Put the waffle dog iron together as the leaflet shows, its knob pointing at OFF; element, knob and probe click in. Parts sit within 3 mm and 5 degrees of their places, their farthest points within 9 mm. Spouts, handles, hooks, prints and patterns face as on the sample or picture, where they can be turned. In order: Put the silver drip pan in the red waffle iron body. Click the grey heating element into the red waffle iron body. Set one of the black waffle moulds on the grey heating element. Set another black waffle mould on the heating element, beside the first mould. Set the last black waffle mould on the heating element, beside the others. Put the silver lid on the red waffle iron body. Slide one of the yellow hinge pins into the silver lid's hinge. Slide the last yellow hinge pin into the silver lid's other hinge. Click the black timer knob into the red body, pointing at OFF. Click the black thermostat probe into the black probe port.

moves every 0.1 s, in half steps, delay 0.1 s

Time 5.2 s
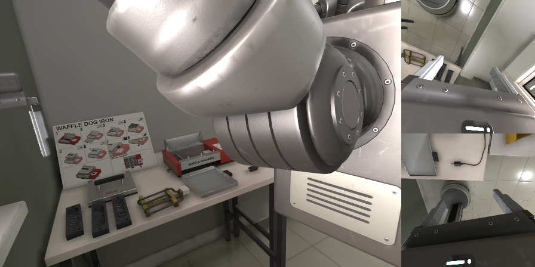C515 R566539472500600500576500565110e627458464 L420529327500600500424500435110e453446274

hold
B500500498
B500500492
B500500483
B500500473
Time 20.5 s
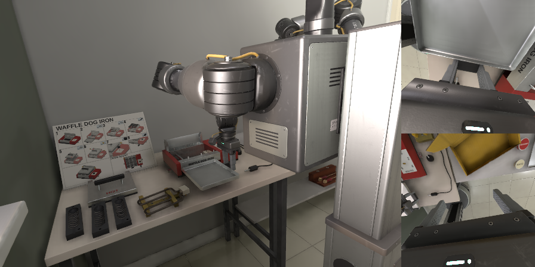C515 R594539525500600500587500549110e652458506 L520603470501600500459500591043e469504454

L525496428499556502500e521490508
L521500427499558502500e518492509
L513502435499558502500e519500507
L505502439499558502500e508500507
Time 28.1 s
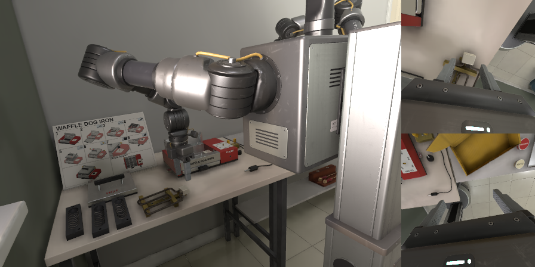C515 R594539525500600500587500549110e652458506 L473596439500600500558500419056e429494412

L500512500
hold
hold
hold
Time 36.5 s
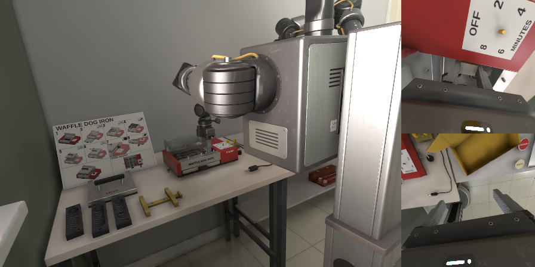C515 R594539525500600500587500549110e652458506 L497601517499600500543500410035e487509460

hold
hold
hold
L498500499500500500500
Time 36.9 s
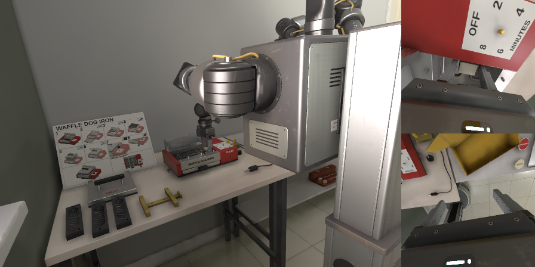C515 R594539525500600500587500549110e652458506 L497601517499600499543500410048e487509461

hold
L500500500
hold
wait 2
L501492498
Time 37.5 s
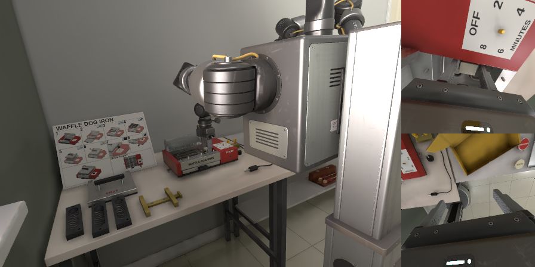C515 R594539525500600500587500549110e652458506 L497601517499600499543500410048e487509461

L501480498500500500520
L498460499
L495450496
L484452485500496500500
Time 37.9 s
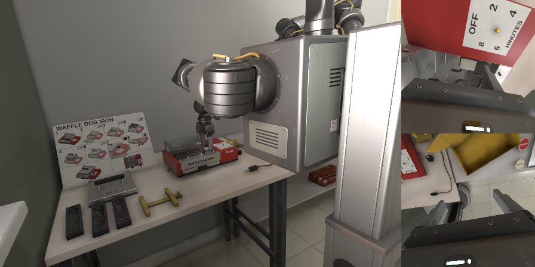C515 R594539525500600500587500549110e652458506 L497595517499600499543500410068e487505460

L467462470500490500500
L444480448500482500500
L428498433500472500500
L417506426500468500500
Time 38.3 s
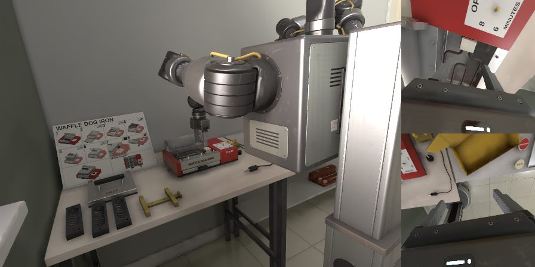C515 R594539525499600500587501549110e652458506 L489589509499600499552500414068e475498456

L418508424500466500500
L418506422500466500500
L420506423500466500500
L418508422500466500500
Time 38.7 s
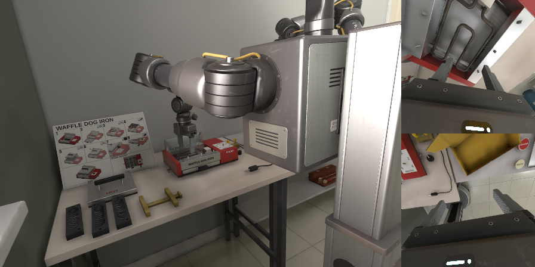C515 R594539525500600500587500549110e652458506 L474590496499600500569501428068e454498443

L420508425498466499500
L418508424498466499500
L419506427500466500500
L418508424500466500500
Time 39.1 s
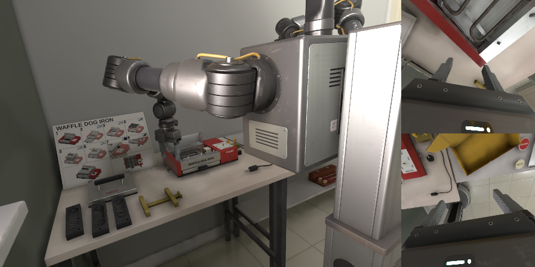C515 R594539525500600500587500549110e652458506 L454592478499600499586500450068e438499427

L420506425500468500500
L420508423500468500500
L418508424500466500500e460504415
L418508424500466500500e468502422
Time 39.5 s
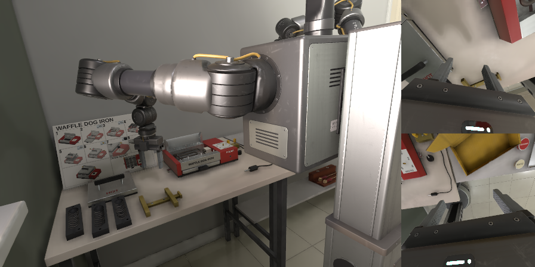C515 R594539525500600500587500549110e652458506 L437594462500600500596500472068e426501409

L420506425500466500500
L420506425500466500500
L418508424500466500500
L418508422499466502500
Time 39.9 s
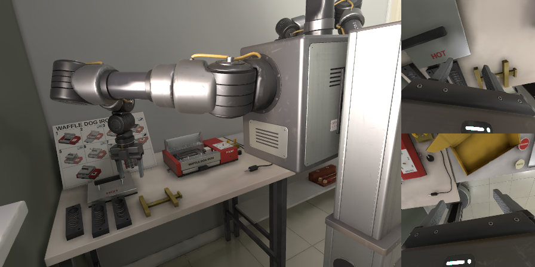C515 R594539525500600500587500549110e652458506 L420595446500600500600500497068e420502392

L420508423499466502500
L420506425500466500500
L418506424500466500500
L418508424500466500500
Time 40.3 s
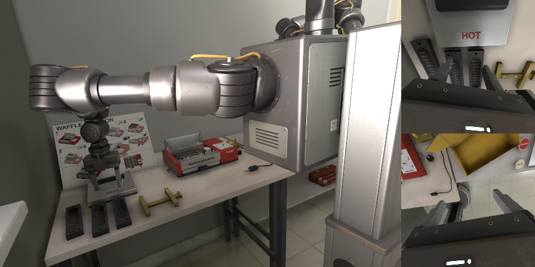C515 R594539525500600500587500549110e652458506 L403597430500600500598500522068e417505377

L419508427500466500500e498504456
L423508430499468502500e500500465
L429508436499472502500
L453514455500482500500
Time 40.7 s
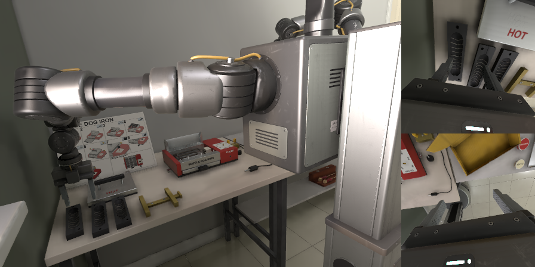C515 R594539525500600500587500549110e652458506 L386599414500600500590500545068e416506367

L477520479500490500500
L492518493
L498510499
L500504500
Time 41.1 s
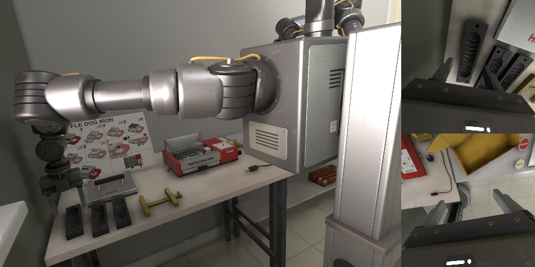C515 R594539525500600500587500549110e652458506 L381602410500600500586500550068e416508366

hold
hold
L500504500
L500510500
L502522501
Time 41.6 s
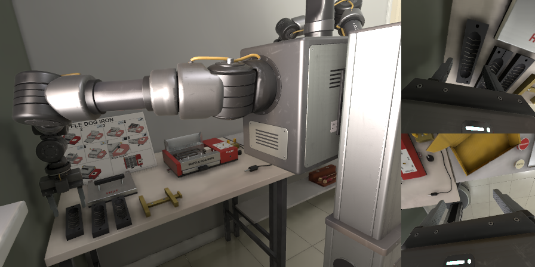C515 R594539525500600500587500549110e652458506 L381602410500600500586500550068e416509366

L502532501
L500536500
L499536502
L501526502
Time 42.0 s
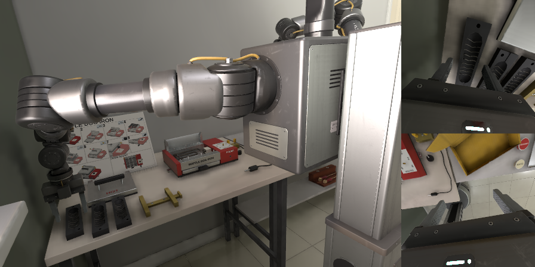C515 R594539525500600500587500549110e652458506 L381609410500600500586500550068e416512368

L502516501
L500506500
hold
hold
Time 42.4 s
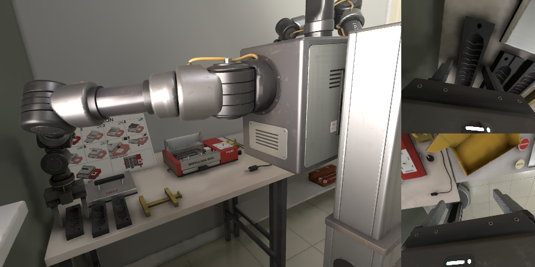C515 R594539525500600500587500549110e652458506 L381613410500600500586500550068e416514369

L500500500500500500460
L500500500500500500460
L500500500500500500460
L501500498500500500460
L501500498500500500460
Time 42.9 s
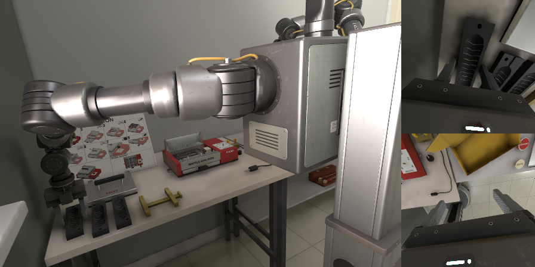C515 R594539525500600500587500549110e652458506 L381613410500600500586500550048e416514369

L501500498500500500490
L500500500500500500490
L500500500500500500490
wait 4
L500496500
L500490500
L503476503
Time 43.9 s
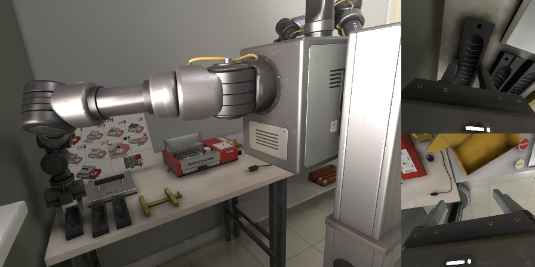C515 R594539525500600500587500549110e652458506 L381613410500600500586500550045e416514369

L508462509
L522442523
L536428540
L548428556
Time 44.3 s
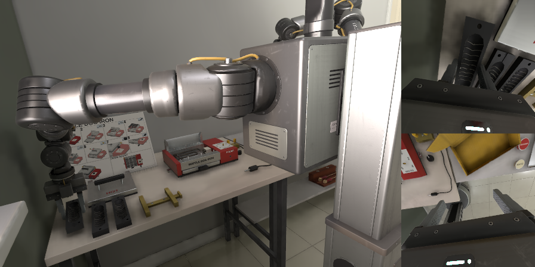C515 R594539525500600500587500549110e652458506 L383606412500600500586500550045e416510368

L557442562
L563458570500502500500
L568472576e503480547
L574484582500502500500e506482560
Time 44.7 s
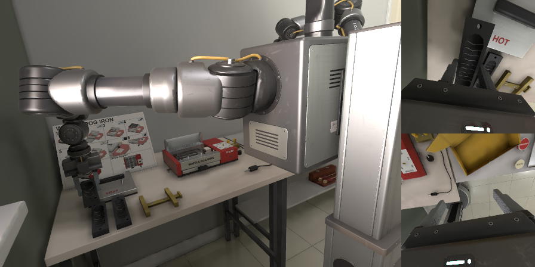C515 R594539525500600500587500549110e652458506 L394593425500600500587500550045e416505372

L576492582500502500500e509480569
L578494583e512480572
L576492582500502500500e517482578
L576492582500504500500
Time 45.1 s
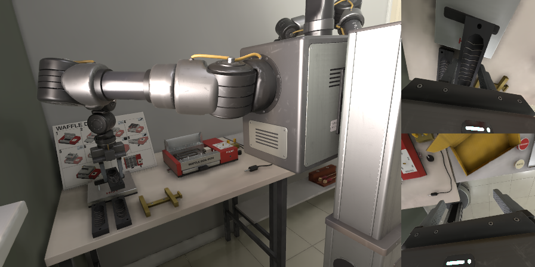C515 R594539525500600500587500549110e652458506 L410591442499600500587501549045e418501386

L575492584
L574492582501502498500
L576492582501502498500
L576492582500502500500e542484585
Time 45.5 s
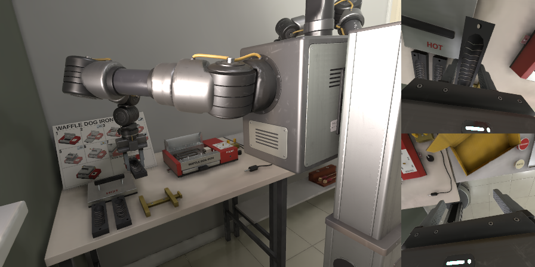C515 R594539525500600500587500549110e652458506 L426590460500600500588500547045e423500403

L576492582500502500500e551478590
L574490584e555482585
L574492582500504500500
L576492582
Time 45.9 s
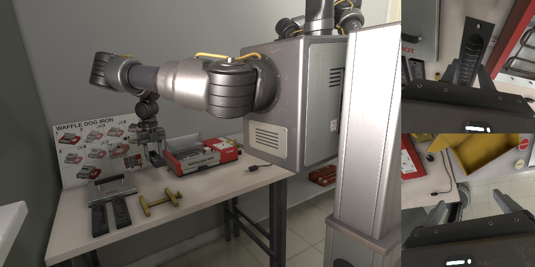C515 R594539525500600500587500549110e652458506 L442589477500600500589500546045e434497421

L576492582
L573494579502502501500
L566496573
L544504548
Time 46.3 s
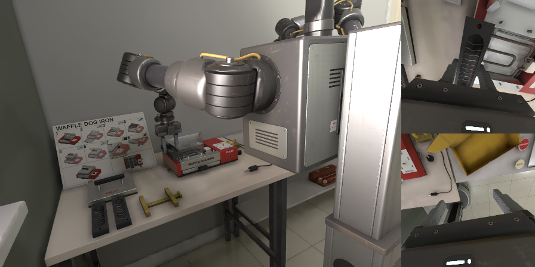C515 R594539525500600500587500549110e652458506 L458588495500600500590500544045e448498438

L522510523
L505510506
L498506499
L498504499
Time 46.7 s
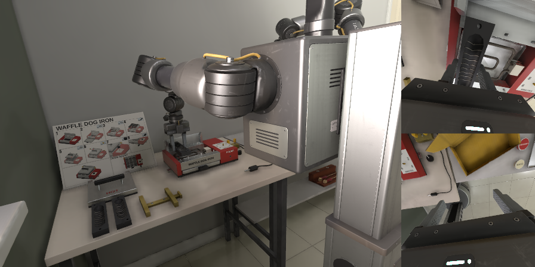C515 R594539525500600500587500549110e652458506 L464590502500600500590500544045e455500444

hold
hold
hold
hold
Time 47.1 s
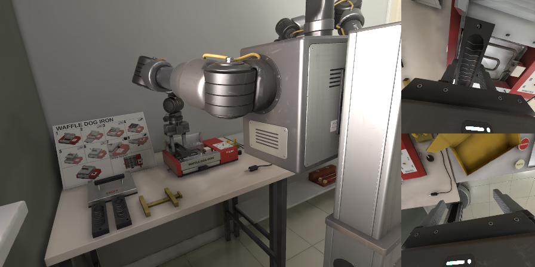C515 R594539525500600500587500549110e652458506 L464590502500600500590500544045e455500444

L501502498500502500500
L500506500
L500510500
L500510500
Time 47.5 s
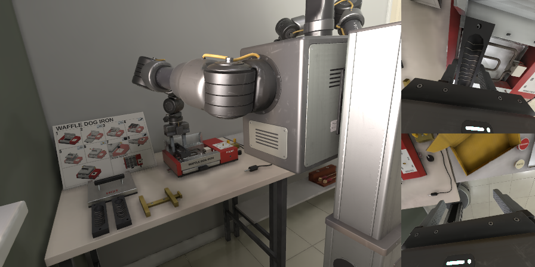C515 R594539525500600500587500549110e652458506 L464591501500600500590500543045e455501445

L500510500
L500508500
L500508500
L502508501
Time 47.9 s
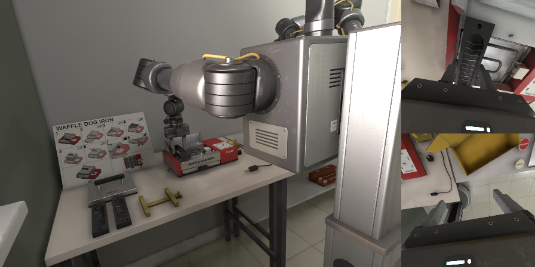C515 R594539525500600500587500549110e652458506 L464594502500600500590500543045e455503445

hold
hold
L500502500500500500510
hold
hold
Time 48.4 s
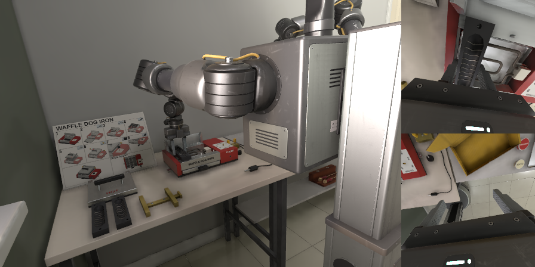C515 R594539525500600500587500549110e652458506 L464595502500600500590500543045e455503445

hold
hold
hold
L501494498
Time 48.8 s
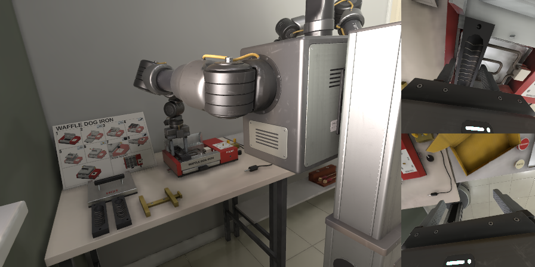C515 R594539525500600500587500549110e652458506 L464595502500600500590500543055e456504445

L500486500
L499474498
L498466493500500500505
L491462481
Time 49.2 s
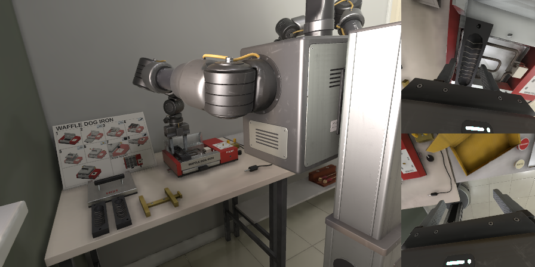C515 R594539525500600500587500549110e652458506 L464591501500600500590500543055e455502445

L481468465
L465486440
L454504420
L447514410e430496426
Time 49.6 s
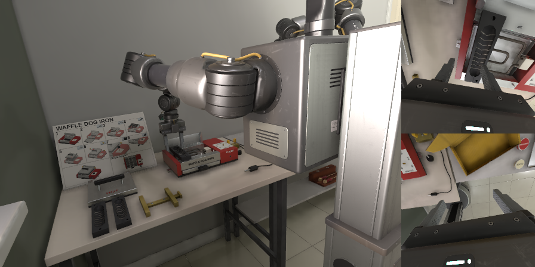C515 R594539525499600500587501549110e652458506 L460586494499600500590501543060e448497438

L446516405
L449514404
L450514406
L448516408
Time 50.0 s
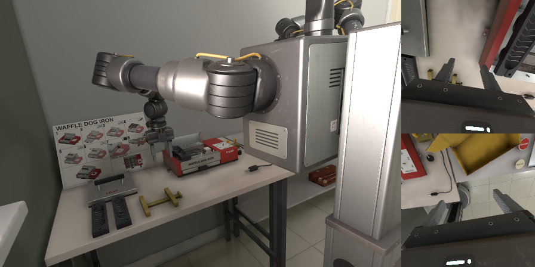C515 R594539525500600500587500549110e652458506 L448590472499600500590500543060e433497421

L448516406
L448516406
L448516406e466508409
L448516406e471506406
